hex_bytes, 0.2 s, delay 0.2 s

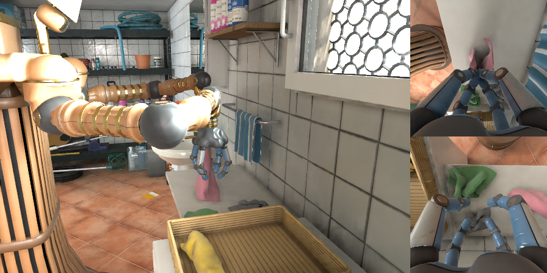R 15 412 1047, 0 100 0, 50 0 87, 59, tips 0 -40 179, 40 0 179, 0 39 179, -40 0 179. L -13 370 1353, 0 100 0, 56 0 83, 2, tips 0 12 179, 8 1 178, -1 -9 176, -13 -3 179. Base. Camera 611, 0 25 97, 100 1 0

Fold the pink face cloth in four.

800800800800800800B208008008008008008008008008008008008008B78476597FC8057CBFFA800800800800800800800800800800800800800800800
